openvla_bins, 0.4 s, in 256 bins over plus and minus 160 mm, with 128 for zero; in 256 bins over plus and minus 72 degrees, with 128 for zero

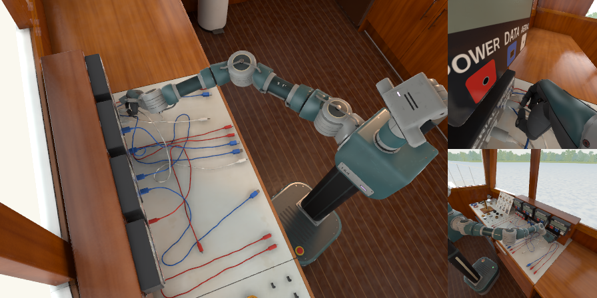R -382 -153 1292, -50 52 69, -34 -85 40, 0, tips 17 35 107, 19 54 109, 6 43 74, -10 40 66, -21 39 60. Base. Camera 1985, 8 -46 -89

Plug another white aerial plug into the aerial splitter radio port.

124 133 125 127 128 133 0 130 142 119 131 115 118 128 128 125 128 128 126 128 128 126 128 128 128
